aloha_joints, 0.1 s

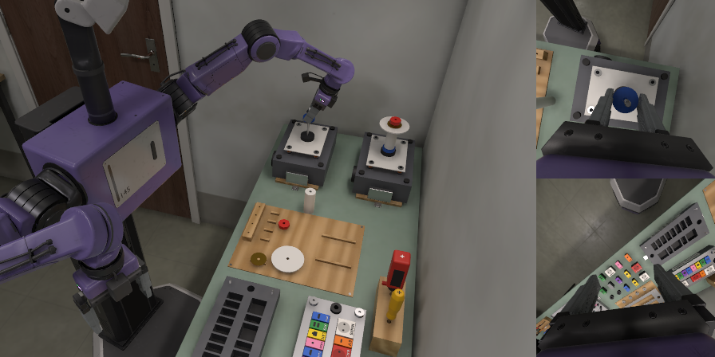R joints 159 79 48 123 64 134 -170, 369 -330 373, 0 0 -100, 29 96 0, 94. L joints 135 32 -43 72 22 -89 -13, 326 645 210, -41 -8 -91, -20 98 0, 43. Torso joints 780. Base. Camera 814 -606 1092, -35 66 -66, 88 47 1
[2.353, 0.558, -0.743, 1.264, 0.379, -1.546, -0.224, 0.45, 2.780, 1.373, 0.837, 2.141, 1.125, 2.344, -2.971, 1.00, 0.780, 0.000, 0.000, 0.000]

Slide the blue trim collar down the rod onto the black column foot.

[2.258, 0.600, -0.689, 1.253, 0.357, -1.446, -0.249, 0.35, 2.782, 1.375, 0.837, 2.141, 1.123, 2.346, -2.973, 1.00, 0.780, 0.000, 0.000, 0.000]
